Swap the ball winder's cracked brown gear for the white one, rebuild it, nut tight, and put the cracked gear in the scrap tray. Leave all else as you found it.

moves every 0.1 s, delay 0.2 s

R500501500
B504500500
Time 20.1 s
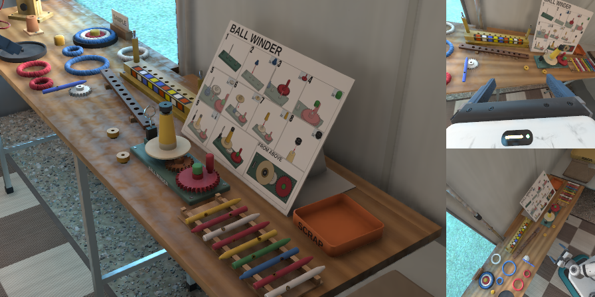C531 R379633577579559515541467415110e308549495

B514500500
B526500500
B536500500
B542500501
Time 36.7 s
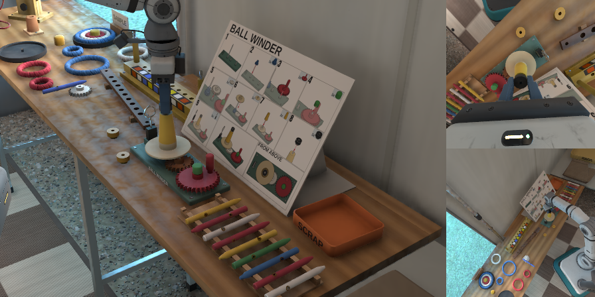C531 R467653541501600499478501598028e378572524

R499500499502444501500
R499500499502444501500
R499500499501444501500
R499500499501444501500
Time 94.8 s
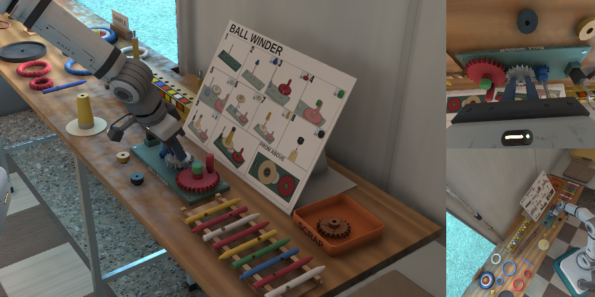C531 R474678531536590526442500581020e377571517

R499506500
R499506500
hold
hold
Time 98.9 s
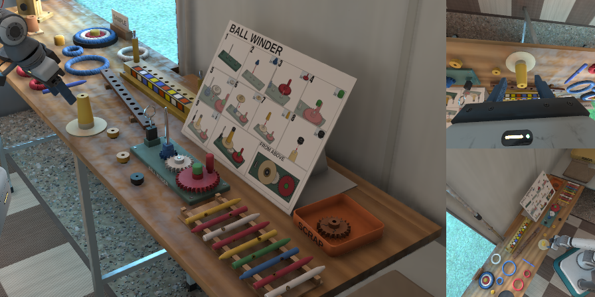C531 R403663578536587535430500572063e325568500

hold
hold
hold
R503507502
R506513504500500500496
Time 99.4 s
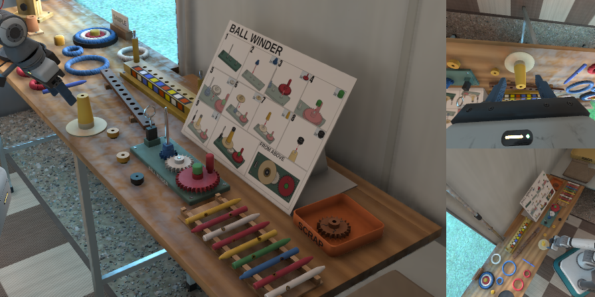C531 R403663578535587535430499572063e325568500

R509521507
R510527509500500500494
R512531511
R512530511
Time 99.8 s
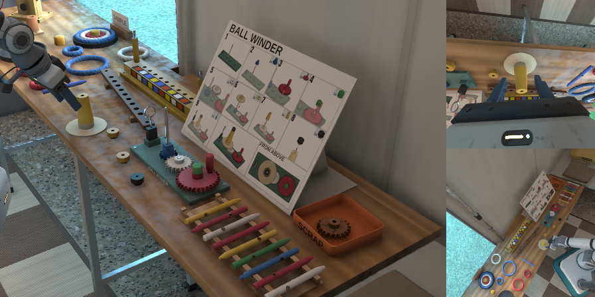C531 R407671581535587535430499572057e333566508

R511527510500500499500
R509523509
R506517507
R504511504
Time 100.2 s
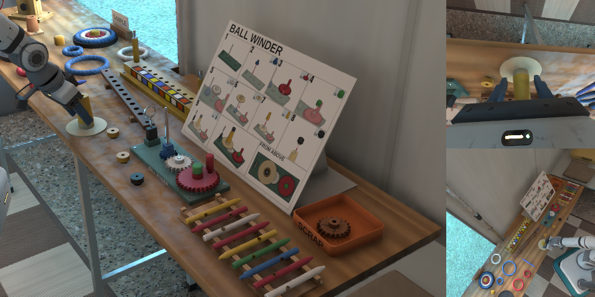C531 R411682585536587535430500572057e345565520

R502505502
hold
hold
R500501500500500500478
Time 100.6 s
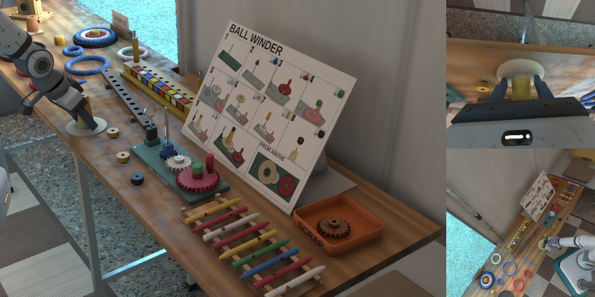C531 R413685586536586535430500572057e348565523

hold
hold
hold
hold
hold
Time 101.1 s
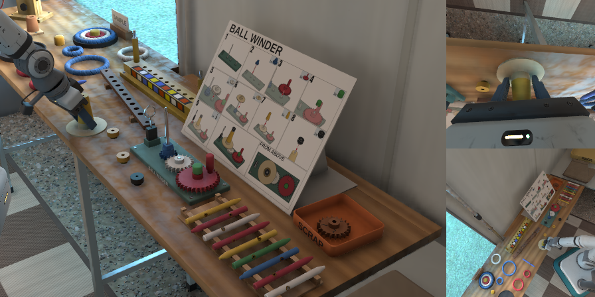C531 R413685586536586535430500572040e348565523

hold
R500501500500500500494
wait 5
R500496499
R500489499
R501481498
R504474496500501500500
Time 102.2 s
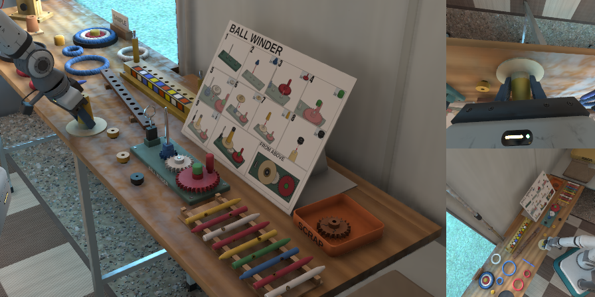C531 R413684586536586535430500572039e346565521

R512467491500504501500
R521462484499507501500
R529463478499509501500
R532466475500510500500
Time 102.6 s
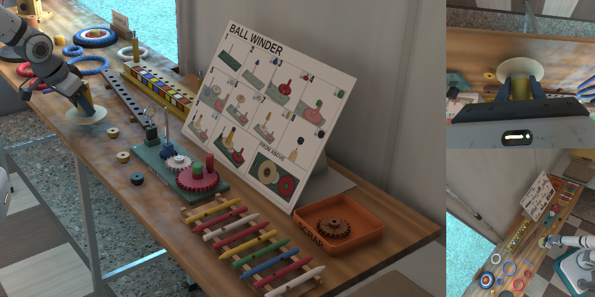C531 R416671583536587534433499574039e338565514

R535470473500510500500
R537473471499510500500
R539477470499510500500
R540479469499511499500
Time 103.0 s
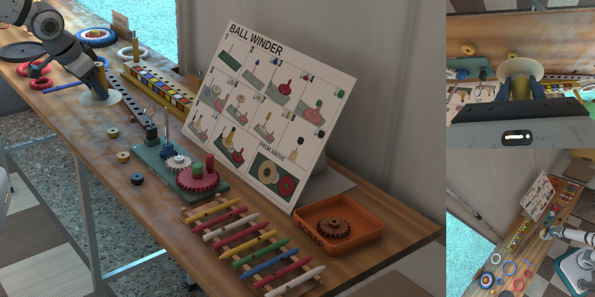C531 R430657572540587528444499583039e335565513

R541481468500511499500
R542484468500510499500
R543488467500510499500
R542491467500510499500
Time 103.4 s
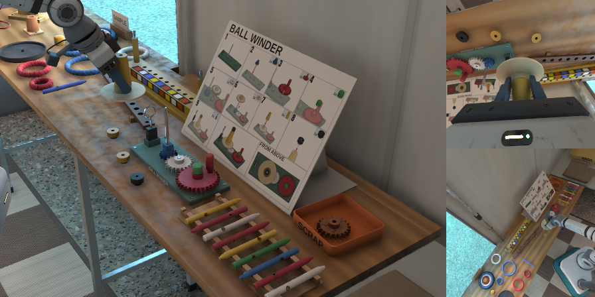C531 R446647558544587521457499590039e340565516

R539497470500508499500
R534503475500506499500
R523509483
R511511492
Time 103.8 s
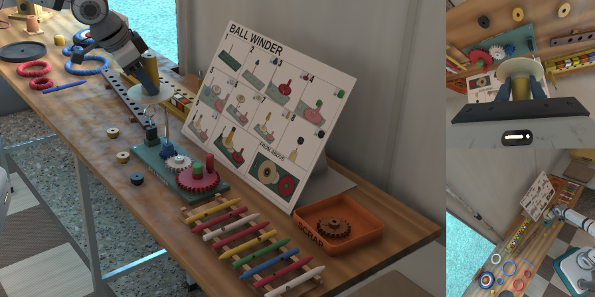C531 R463644544547587516469499595039e350565518

R503508498
hold
hold
hold
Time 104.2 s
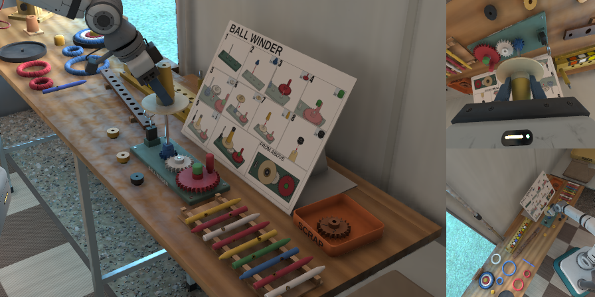C531 R468647541548587515471500596039e353566519

R499505500
R498510499
R499515499
R500517500500501499500
R500517500
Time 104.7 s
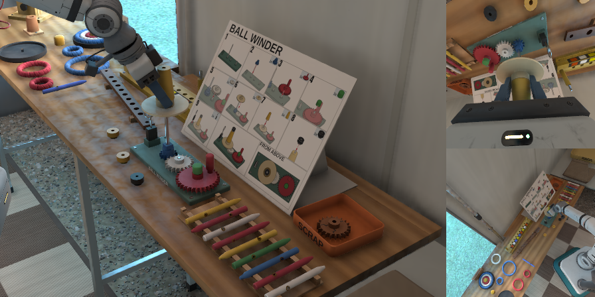C531 R467650541547587515471500596039e354566519

R500516500
R500515500
R500515500
R500518500
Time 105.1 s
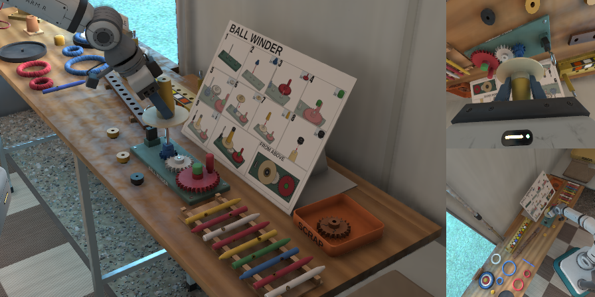C531 R467657541548586515471500596039e357566519

R500524500
R501527500
R500525500
R500519500
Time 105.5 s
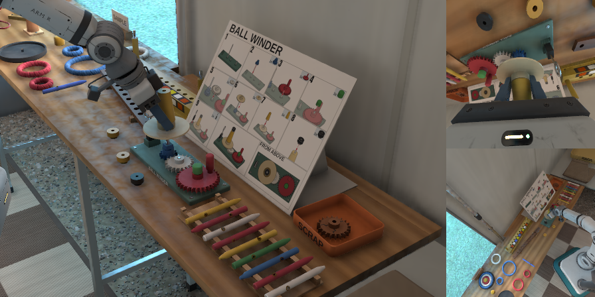C531 R468665541548586515471500596039e361567520

R500513500
R500510500
R500509500
R500508500
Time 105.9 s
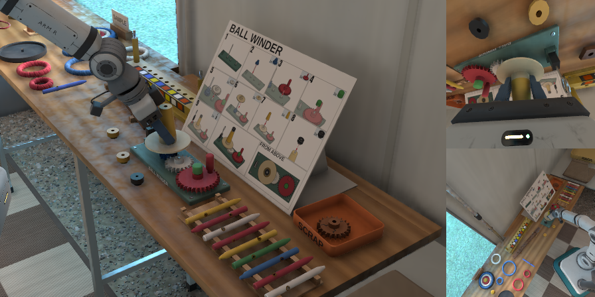C531 R468672541548586515471500596039e365568521

R500506500
R500504500
hold
hold
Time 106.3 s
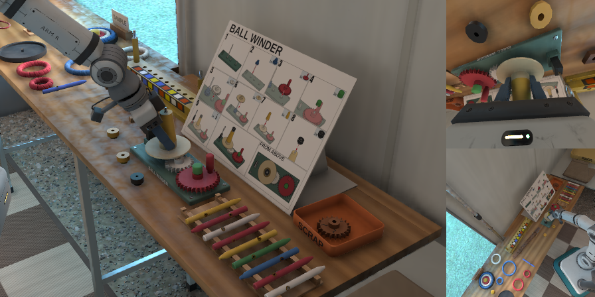C531 R468675541548586515471500596039e367568521

R500502500500500501519
hold
R500502500500500500500
hold
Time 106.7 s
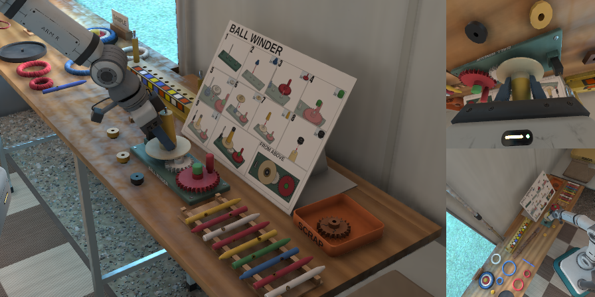C531 R468675541548587514471500596043e367568521

hold
hold
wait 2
R497496499
R493490497
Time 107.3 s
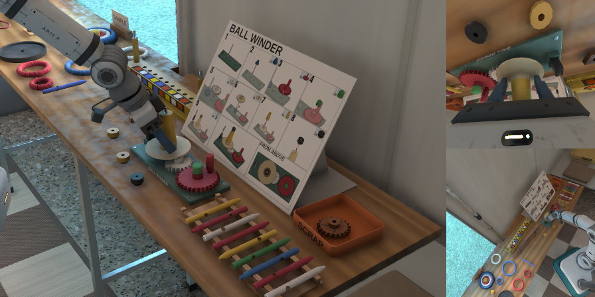C531 R468675541548586514471500596058e367568521

R489481496
R487476496
R486476495
R486480494499499501500
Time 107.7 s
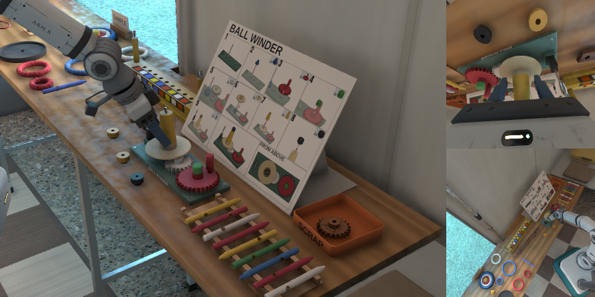C531 R464668540548586515471500596058e359566520

R488489491496494503500
R490498487492488505497
R492506485490484507500
R493509485489482508500
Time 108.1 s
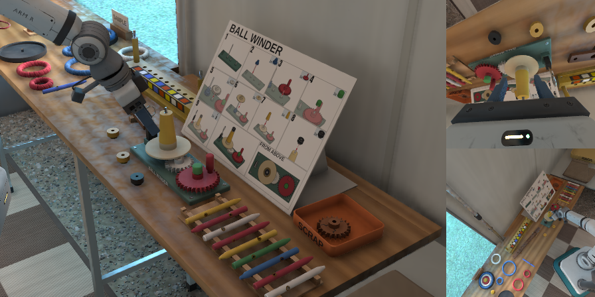C531 R458662536544589513463504593058e352565518

R494510486489480508500
R494511486490480509496
R494511486491480509500
R494511486491480509500
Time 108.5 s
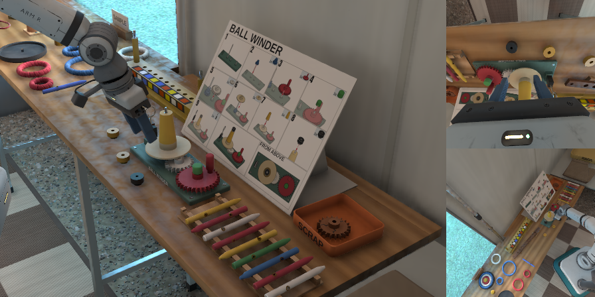C531 R455666530529595509437512577051e357566518

R494511487492479509500
R494512488493479510496
R495513488494479510500
R495513489495480510500
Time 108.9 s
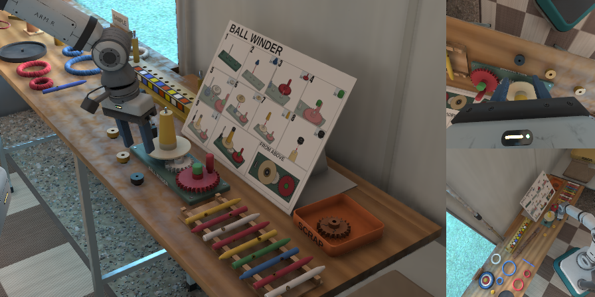C531 R453670524513599504416509553047e364567518

R496513491497485508500
R497513494498491505500
R498508497499496502500
hold
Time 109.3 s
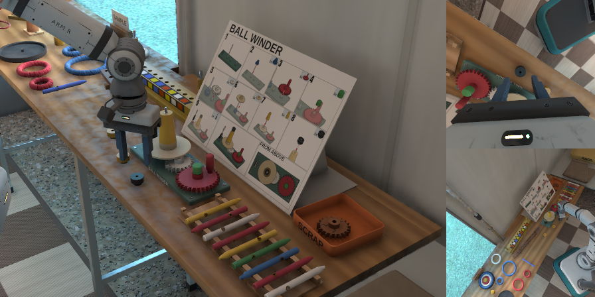C531 R451675521501600500405501532047e371569518

hold
R500507500500499500497
R501514500500497500494
R501521499500496500500
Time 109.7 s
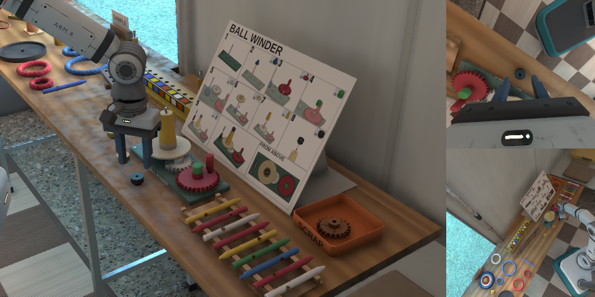C531 R451677520500600500405500530046e372570518

R500523500500496500500
R500519500
R500512500
R500506500
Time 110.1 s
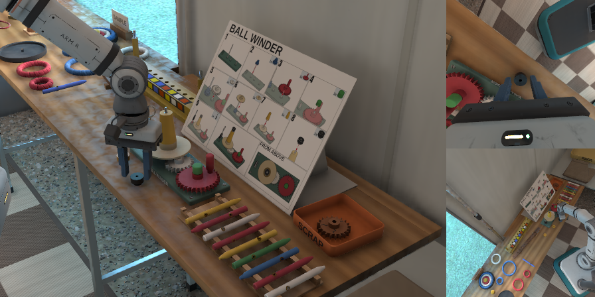C531 R451685520500600500403500526041e377571518

hold
R500501500
R500501500500500500484
hold
R500501500
hold
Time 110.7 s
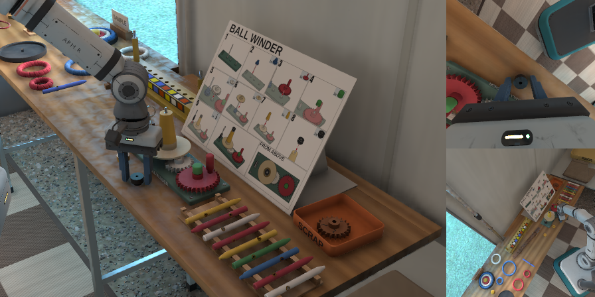C531 R451687520500600500403500526041e378572518

hold
hold
R500501500500500500494
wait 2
R500495500
R500488500500498500500
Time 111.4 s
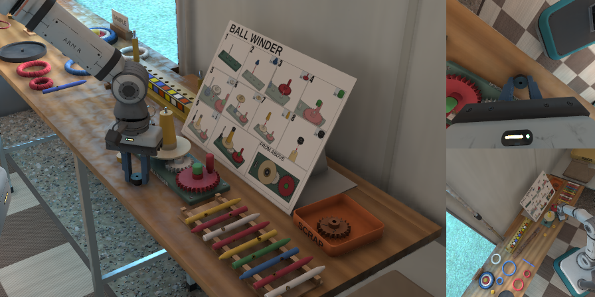C531 R451687520500600500403500526028e378572518

R500479501500493500500
R501473502501486500500
R502469503501475500500
R503468504500466500500
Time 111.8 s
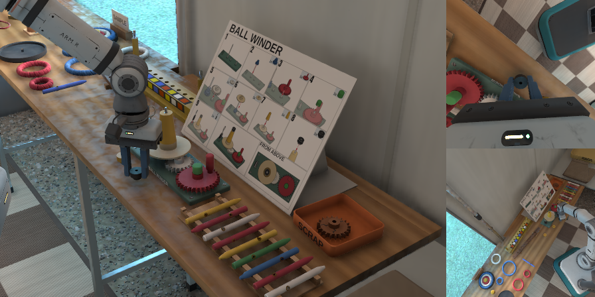C531 R451680521500600500402500519028e373570518

R506469507500462500500
R507470510501461500500
R509471512501461500500
R510472513501461500500
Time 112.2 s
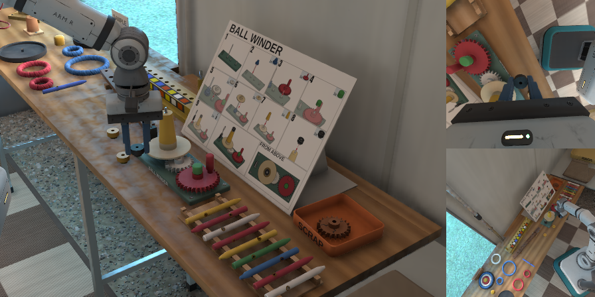C531 R453666523500600500405500469028e369569519

R512474515501462500500
R513476517501462500500
R514479519501461499500
R515482521501462499500
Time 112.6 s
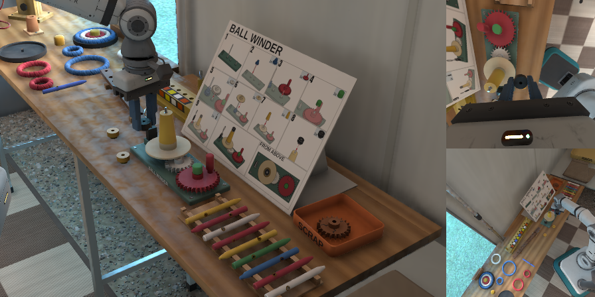C531 R458654529500600500437500423028e370569520

R517488522500467500500
R517494521500473500500
R512503515501483500500
R505508508501493500500
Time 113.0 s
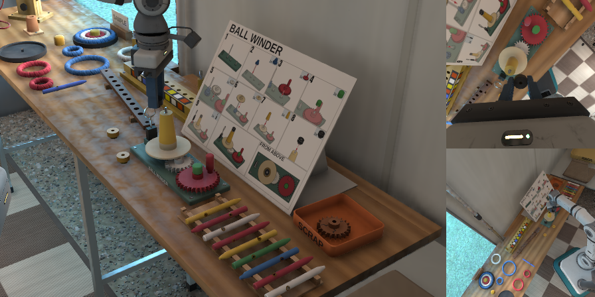C531 R465646538500600500484500401028e376571523

R501507502500498500500
hold
R500501500
hold
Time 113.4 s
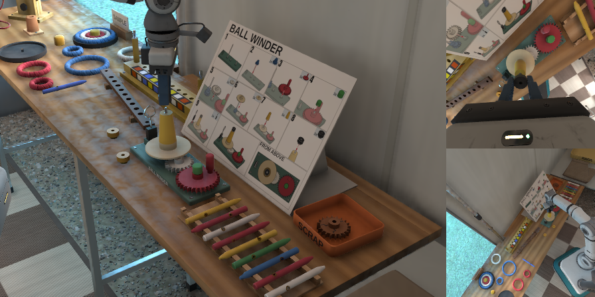C531 R467648541500600500495500400028e378572524

hold
R500503500
R500506501
R500507501
R499506501
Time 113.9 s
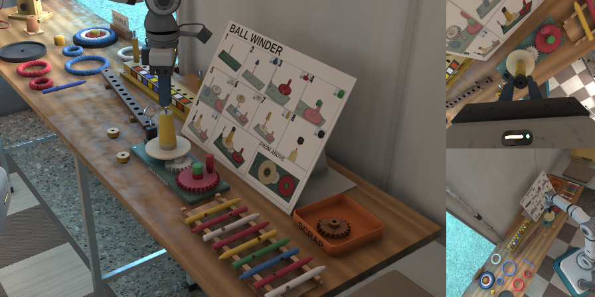C531 R467649541500600500495500400028e378572524

R499506500
R500506500
R500506500
R500506500
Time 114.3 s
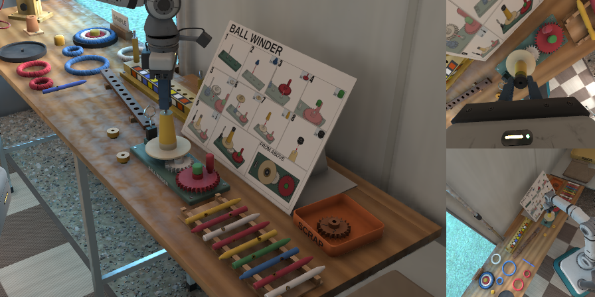C531 R467651541500600500495500400028e378572524

R500504500
hold
R500502500501500500500
hold
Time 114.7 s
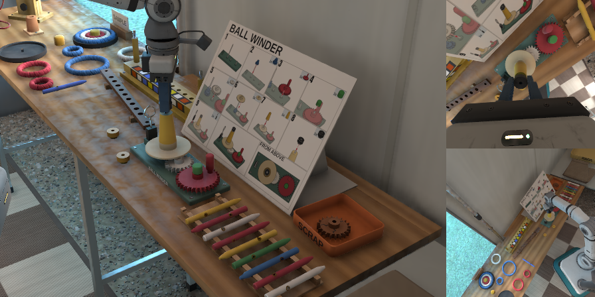C531 R467653541500600499495499400028e379572525

R500502500501504500500
R500502500501523500500
R500502500500543500500
R500502500500554500500
R500502500500556500500
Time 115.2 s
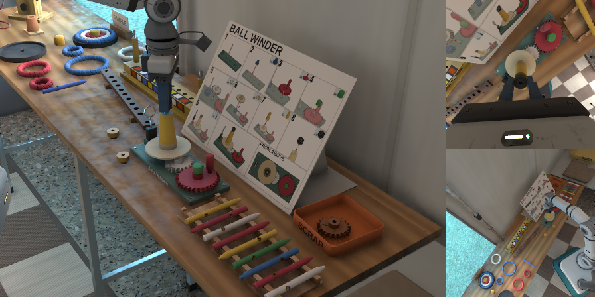C531 R467653541500600500473500404028e379572524

R500502500499556500500
R500502500499556500500
R500502500499556500500
R500502500499556501500
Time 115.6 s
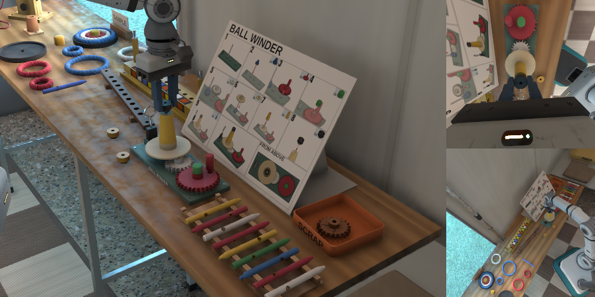C531 R467653541500600500411501454028e378572524

R500502500499557501500
R500502500499556501500
R500502500499556501500
R499502500499556502500
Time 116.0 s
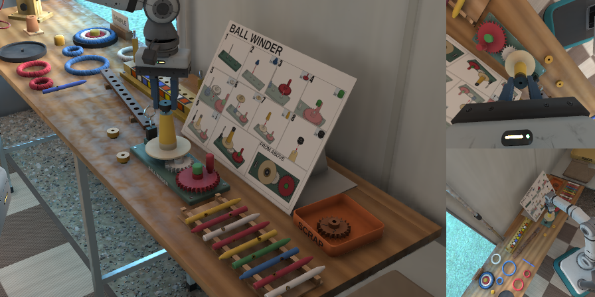C531 R467653541501600501406501534028e378572524

R499502500499555502500
R499502500499555502500
R499502500500556502500
R499502500500556502500
